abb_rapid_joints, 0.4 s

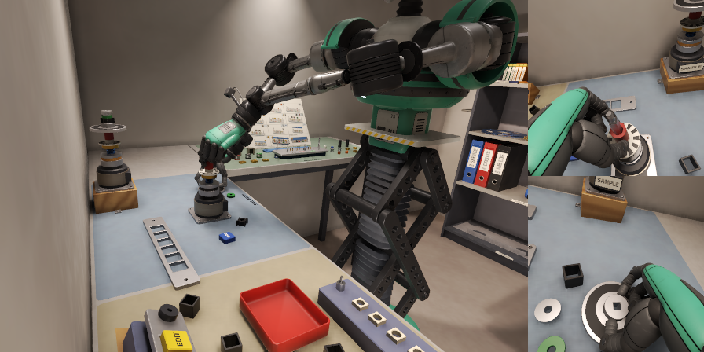R joints 61 70 -107 95 4 -25 123, 454 -351 6, 14 31 -94, 90 -43 -1, 22, tips 17 21 107, 17 71 108, 7 45 62, -10 43 56, -22 42 50. L joints 80 -1 -103 75 -143 67 -59, 523 -164 162, 13 -35 -93, -94 -34 0, 11, tips 15 -29 124, 15 -65 125, 7 -44 74, -10 -40 66, -22 -39 60. Torso joints 349. Base. Camera 798 660 408, -46 -83 -31, -88 47 5
T_ROB_R: MoveAbsJ [60.6,70.4,-106.7,95.4,4.3,-24.5,123.5], vmax, fine, tool0;
T_ROB_R: g_MoveTo 22.2;
T_ROB_R: Set_thumb [17.4,20.9,107.1];
T_ROB_R: Set_index [17.1,71.2,108.4];
T_ROB_R: Set_middle [6.5,44.8,62.5];
T_ROB_R: Set_ring [-10.0,43.2,55.5];
T_ROB_R: Set_little [-21.7,41.6,50.4];
T_ROB_L: MoveAbsJ [80.0,-1.3,-102.6,74.8,-142.9,67.2,-59.0], vmax, fine, tool0;
T_ROB_L: g_MoveTo 10.5;
T_ROB_L: Set_thumb [14.8,-28.7,124.1];
T_ROB_L: Set_index [15.0,-64.8,125.3];
T_ROB_L: Set_middle [6.7,-43.6,73.6];
T_ROB_L: Set_ring [-10.2,-40.1,66.1];
T_ROB_L: Set_little [-21.7,-38.7,59.7];
Set_torso [349.3];
Set_base [0.0,0.0,0.0];

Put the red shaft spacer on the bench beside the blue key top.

T_ROB_R: MoveAbsJ [60.9,70.5,-106.8,95.6,4.7,-24.6,123.1], vmax, fine, tool0;
T_ROB_R: g_MoveTo 26.9;
T_ROB_R: Set_thumb [16.4,17.7,106.1];
T_ROB_R: Set_index [16.1,75.7,107.4];
T_ROB_R: Set_middle [6.6,44.5,70.2];
T_ROB_R: Set_ring [-9.9,40.7,63.3];
T_ROB_R: Set_little [-21.7,39.6,55.4];
T_ROB_L: g_MoveTo 0.0;
T_ROB_L: Set_thumb [15.8,-36.2,122.4];
T_ROB_L: Set_index [16.0,-56.9,123.7];
T_ROB_L: Set_middle [6.7,-43.7,71.7];
T_ROB_L: Set_ring [-10.2,-40.1,64.1];
T_ROB_L: Set_little [-20.7,-39.7,57.7];
Set_base [0.1,-0.1,0.0];
